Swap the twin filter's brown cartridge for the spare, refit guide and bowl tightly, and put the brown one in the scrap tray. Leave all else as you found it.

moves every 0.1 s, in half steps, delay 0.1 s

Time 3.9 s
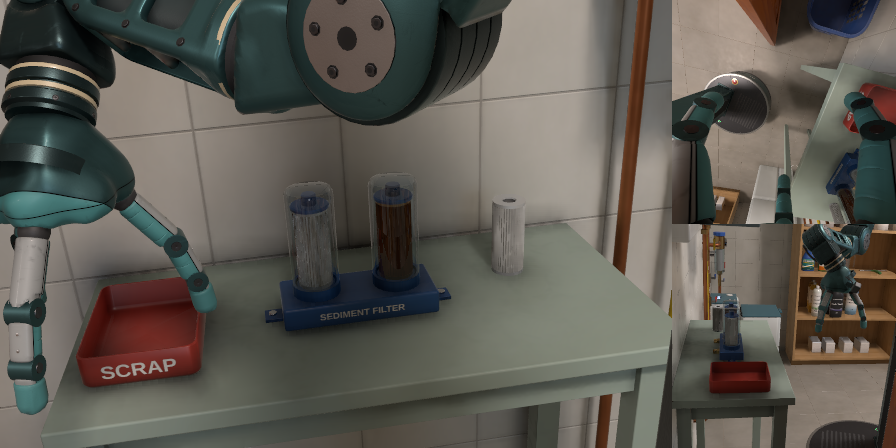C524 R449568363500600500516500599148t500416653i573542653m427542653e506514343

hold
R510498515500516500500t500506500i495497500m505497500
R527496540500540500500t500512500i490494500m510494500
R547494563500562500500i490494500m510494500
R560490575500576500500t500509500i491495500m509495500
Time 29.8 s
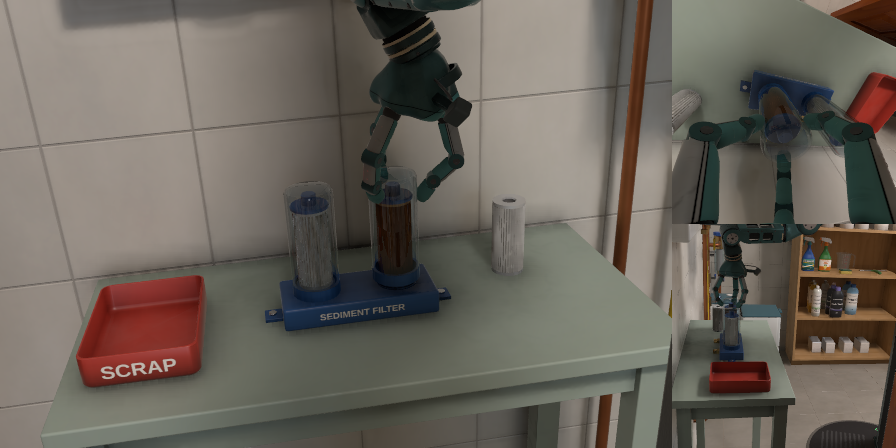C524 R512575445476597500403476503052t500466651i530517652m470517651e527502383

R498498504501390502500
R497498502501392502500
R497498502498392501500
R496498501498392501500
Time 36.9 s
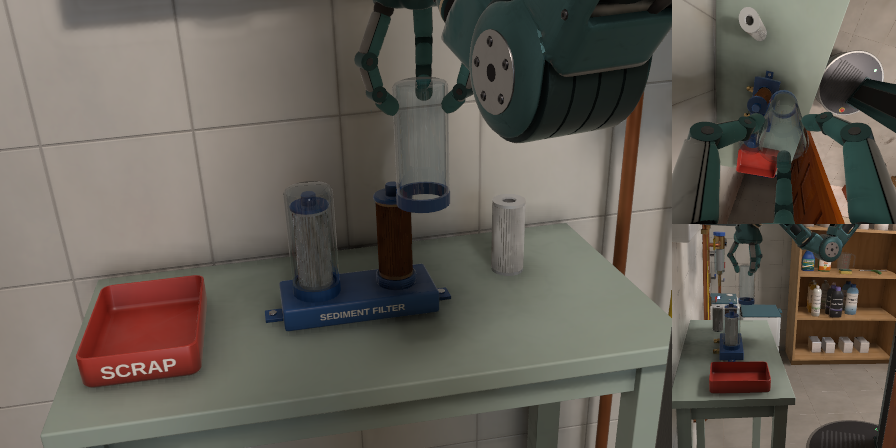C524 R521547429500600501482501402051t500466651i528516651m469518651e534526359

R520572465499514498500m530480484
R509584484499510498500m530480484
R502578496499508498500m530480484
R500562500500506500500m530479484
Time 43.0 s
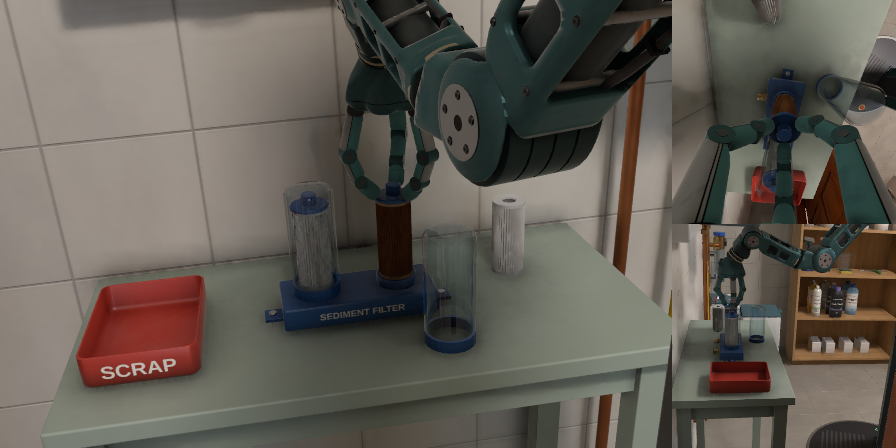C524 R512574445500600500474500403029t500480653i521512654m479512654e528534368

Rt500505495i484491490m516491490
Rt500506494i483490490m518490490
Rt500505498i490494496m511494495
R500488500t500505499m506496498
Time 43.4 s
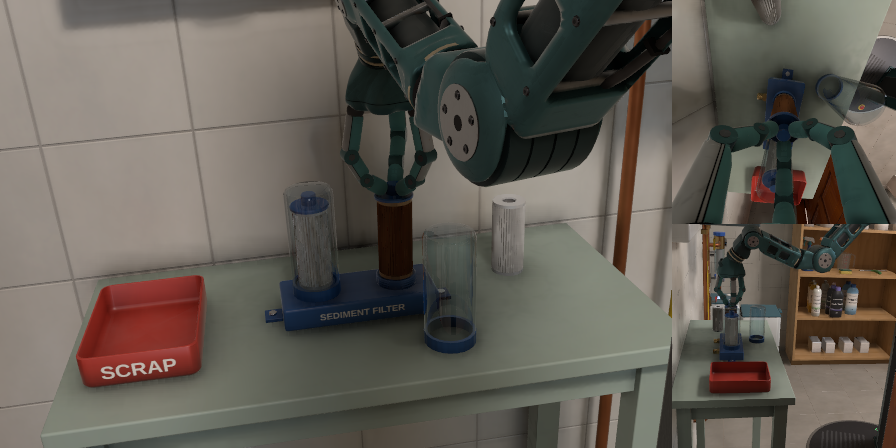C524 R512574445500600500474500403013t500484650i513507649m488507649e528534368

R499466498t500506498i492495497m507496497
R504456499t500507497i491494495m509495496
R515460497498502501500t500508496i490493494m510494494
R531482492498506501500i489493494m511493494
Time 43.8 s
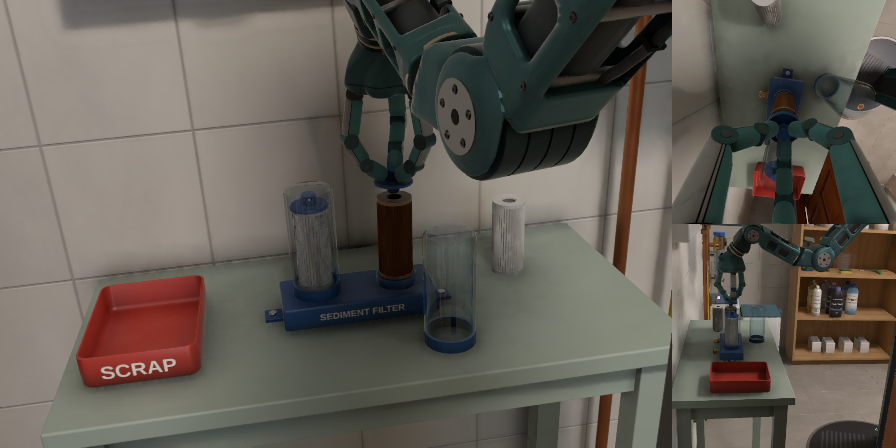C524 R512568445500600501474501403013t500484650i513507650m488507650e528533369

R550508488500510500500t500509495i488492493m511493493
R568532483499514498500t500510495i487491492m512492492
R580544480499516498500i487491492m513492492
R587550478500518500500t500510495i486491491m513492492
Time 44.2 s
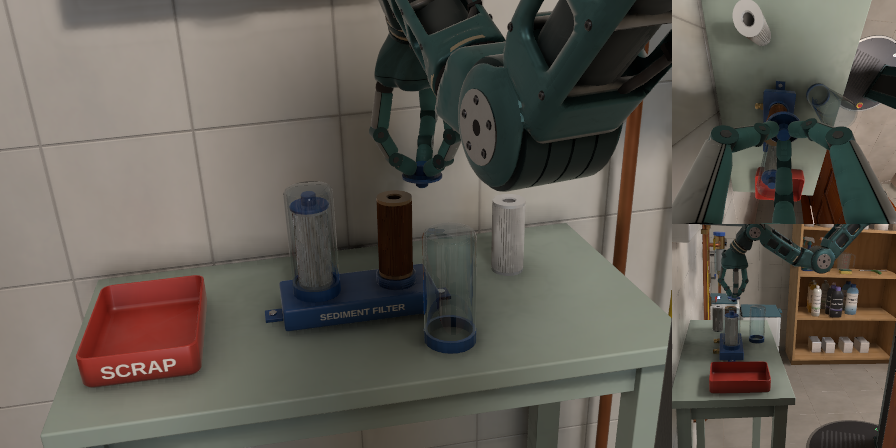C524 R522569442500600500467500405013t500484650i513507650m489507650e533536367

R587550478500520500500i486490491m513491492
R574554482500518500500t500511495i485490491m513491492
R556560487500512500500t500511494i485490490m514491491
R533572492500506500500t500512494i485489490m514491491
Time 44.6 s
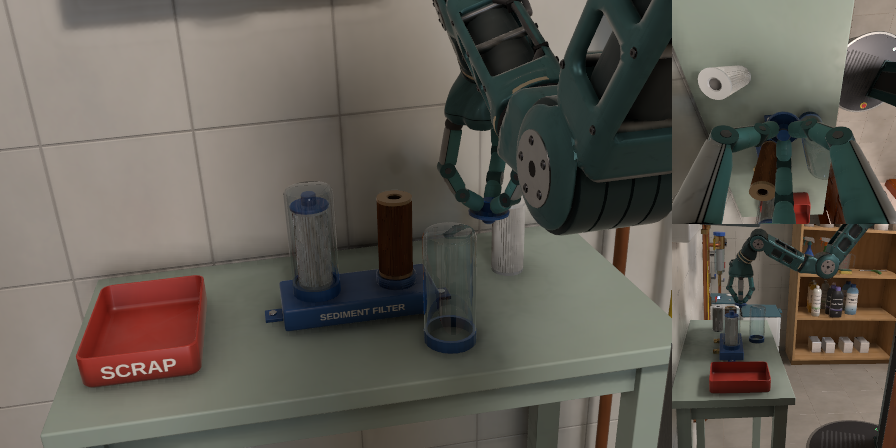C524 R540580438500600500455500411012t500484650i513507650m489507650e541542360

R512586497i485489490m515490491
R502586499501502497500t500513493i483488489m516489489
R500576500i483488489m516489489
R500556500i483488489m516489489
